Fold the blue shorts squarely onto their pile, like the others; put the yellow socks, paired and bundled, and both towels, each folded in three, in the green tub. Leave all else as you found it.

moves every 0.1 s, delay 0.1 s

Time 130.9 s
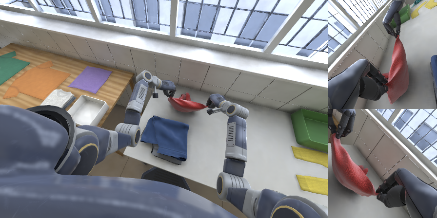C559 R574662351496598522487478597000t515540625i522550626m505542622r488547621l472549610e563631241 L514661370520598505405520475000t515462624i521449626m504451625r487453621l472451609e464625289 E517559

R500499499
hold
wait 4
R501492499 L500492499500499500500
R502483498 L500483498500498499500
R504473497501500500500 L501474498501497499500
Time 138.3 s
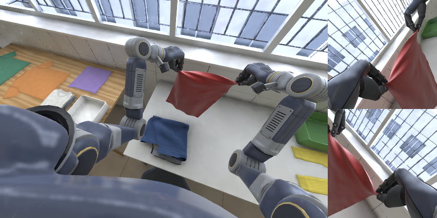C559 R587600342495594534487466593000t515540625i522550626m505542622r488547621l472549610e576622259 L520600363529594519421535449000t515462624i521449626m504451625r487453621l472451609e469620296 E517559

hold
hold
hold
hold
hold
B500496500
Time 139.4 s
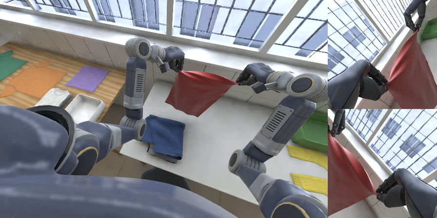C559 R587600342496594534487466593000t515540625i522550626m505542622r488547621l472549610e575622259 L521600363529594518421535449000t515462624i521449626m504451625r487453621l472451609e469620296 E517559

B499454499
L499499499 B499449499
B499445500
B499441500
B499438500
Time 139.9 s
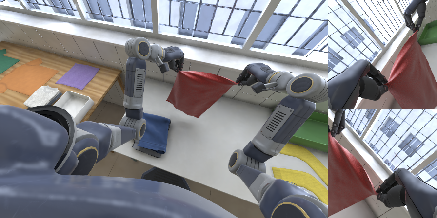C559 R587600342495594534487466593000t515540625i522550626m505542622r488547621l472549610e573622260 L520600363529594519421535449000t515462624i521449626m504451625r487453621l472451609e467620297 E517559

B499436499
B499435499
B499435500
B499436500
B498439500
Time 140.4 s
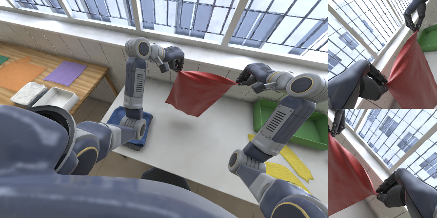C559 R587600342495594534487466593000t515540625i522550626m505542622r488547621l472549610e572622260 L520600363529594519421534449000t515462624i521449626m504451625r487453621l472451609e466620297 E517559

B498442500
B499445499
B499450499
B499456500
B499462500
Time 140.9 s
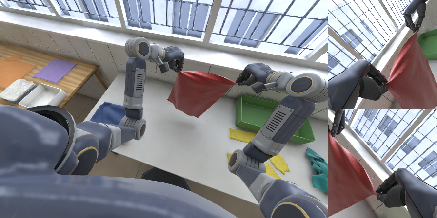C559 R586600342495594534487466593000t515540625i522550626m505542622r488547621l472549610e573622260 L520600363529594519421534449000t515462624i521449626m504451625r487453621l472451609e466620297 E517559

B500468500
B500475500
B500483500
B500491500
hold
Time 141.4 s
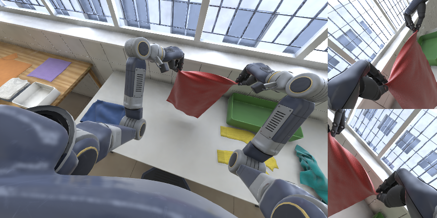C559 R586600343495594534487466593000t515540625i523550626m505542622r488547621l472549610e574622259 L519600363529594519421534449000t515462624i521449626m504451625r487453621l472451609e468620296 E517559

hold
hold
hold
hold
R501500498 L501499498
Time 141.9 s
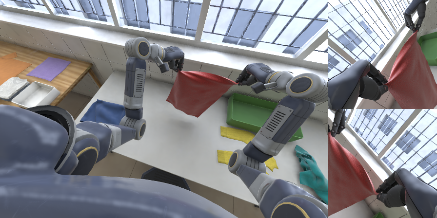C559 R587600342496594534487466593000t515540625i523550626m505542622r488547621l472549610e576622259 L520600363529594519421534449000t515462624i521449626m504451625r487453621l472451609e470620296 E517559

hold
R499499499
hold
hold
hold
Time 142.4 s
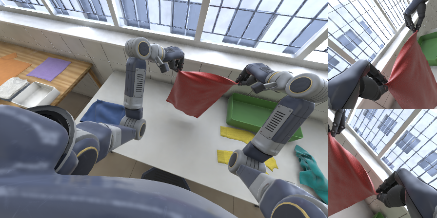C559 R586600343495594534487466593000t515540625i523550626m505542622r488547621l472549610e576622259 L520600363529594519421534449000t515462624i521449626m504451625r487453621l472451609e469620296 E517559

hold
hold
hold
hold
hold
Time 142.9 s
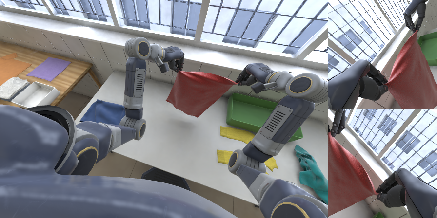C559 R586600343495594534487466593000t515540625i523550626m505542622r488547621l472549610e576622259 L520600363529594519421534449000t515462624i521449626m504451625r487453621l472451609e469620296 E517559

hold
hold
hold
hold
hold
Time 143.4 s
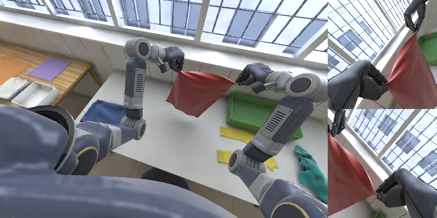C559 R586600343495594534487466593000t515540625i523550626m505542623r488547621l472549610e576622259 L520600363529594519421534449000t515462624i521449626m504451625r487453621l472451609e469620296 E517559

hold
hold
R500500503 L499502503
R499500509500499500500 L500506508500499500500
R499501515499498500500 L500510514500498500500
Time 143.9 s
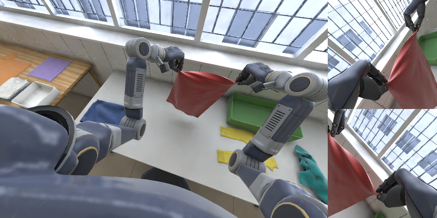C559 R587601344495594534487466593000t515540625i523550626m505542623r488547621l472549610e576622259 L520601364529594519421534449000t515462624i521449626m504451625r487453621l472451609e469620296 E517559

R499502518499498500500 L500512517500498501500
R499502520500498500500 L500513519499498501500
R499502520500498499500 L500513518500498501500
R499502520500498499500 L499513518500498501500
R499502519500498500500 L500513518500498500500
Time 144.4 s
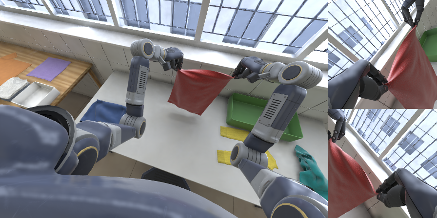C559 R586602355494595532483467593000t515540625i522550626m505542623r488547621l472549610e577618264 L521609374527595519423532446000t515462624i521449626m504451625r487453621l472451609e469619297 E517559

R499501519500498500500 L500513518500498500500
R499502520499498500500 L500513518500498501500
R499502520499498500500 L500513518500497501500
R499501519 L500513517
R499500515500499499500 L500510513500498500500
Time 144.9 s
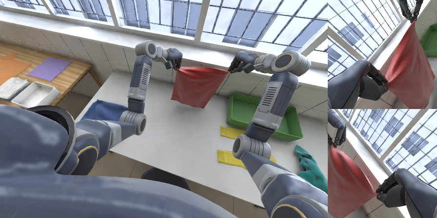C559 R586604366493595530480469593000t515540625i523550626m505542623r488547621l472549610e579613271 L521616385525595519424531442000t515462624i521449626m504451625r487453621l472451609e470617300 E517559

R499500509 L500506508
R500499503501499500500 L500502503
L499500500
R500499498
hold
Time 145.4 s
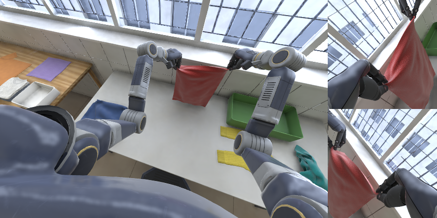C559 R586604370493595530478469593000t515540625i523550626m505542623r488547621l472549610e579611273 L521619389525595519425531441000t515462624i521449626m504451625r487453621l472451609e470616301 E517559

hold
hold
hold
hold
hold
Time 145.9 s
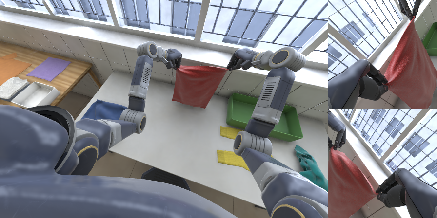C559 R586604370493595530478469593000t515540625i523550626m505542623r488547621l472549610e579611273 L521619389525595519425531441000t515462624i521449626m504451625r487453621l472451609e470616301 E517559

hold
R499505496 L499505498
R498513493 L499512497
R496519488 L498519495
R495522484 L497523492
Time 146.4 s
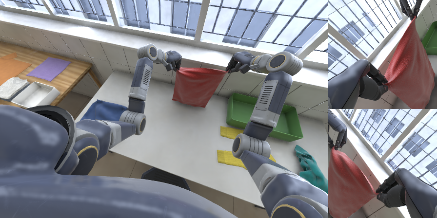C559 R585608368493595530478469593000t515540625i523550626m505542623r488547621l472549610e578613271 L521623388525595519425531441000t515462624i521449626m504451625r487453621l472451609e469617300 E517559

R494523481 L495523488
R493522479 L494520485
R492520477 L493518481
R492519475 L493517479
R492518475 L493517478
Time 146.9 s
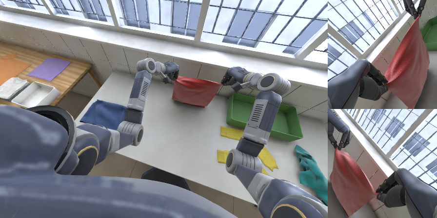C559 R582620358493595531478469592000t515540625i523550626m505542623r488547621l472549610e573622260 L518635381525595519425531441000t515462624i521449626m504451625r487453621l472451609e467624290 E517559

R492518475 L492517477
R491519475 L492517478
R491519476 L493517479
R492518476 L493518479
R492518475 L492518479
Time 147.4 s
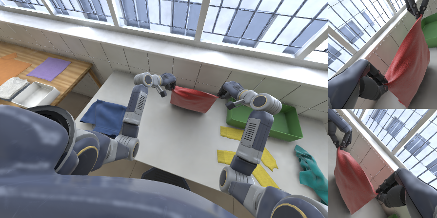C559 R577631345493595531478469592000t515540625i522550626m505542623r488547621l472549610e566629245 L515644369525595519425531441000t515462624i521449626m504451625r487453621l472451609e462629278 E517559

R492518475 L492518479
R492518475 L493518479
R492518475 L493518478
R492518475 L493517478
R492518475 L492517479
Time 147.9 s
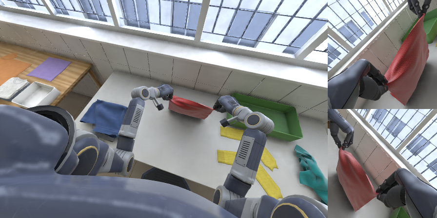C559 R573641332493595530478469593000t515540625i523550626m505542623r488547621l472549610e558632230 L511655358525595519425531441000t515462624i521449626m504451625r487453621l472451609e458632264 E517559

R491518475 L492517479
R492518476 L492517479
R492519476 L493517479
R492519475 L493517480
R492519475 L493517479
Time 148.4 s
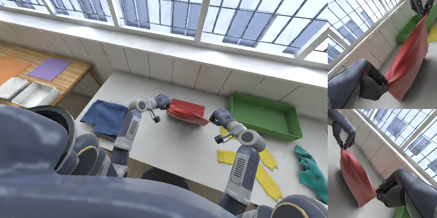C559 R568652319493595530478469592000t515540625i523550626m505542623r488547621l472549610e549631215 L507664347525595519425531441000t515462624i521449626m504451625r487453621l472451609e454632252 E517559

R492518476 L493517479
R492518476 L493517479
R492519475 L493516479
R492520475 L492516479
R492519476 L492516479
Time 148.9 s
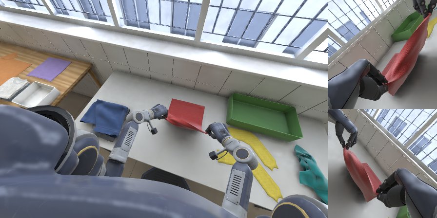C559 R564663306493595530478469592000t515540625i523550626m505542623r488547621l472549610e540626201 L503674336525595519425531441000t515462624i521449626m504451625r487453621l472451609e450630240 E517559

R492519476 L493516480
R492520476 L494516480
R493520476 L493516480
R493521477 L493516481
R492521478 L494517482
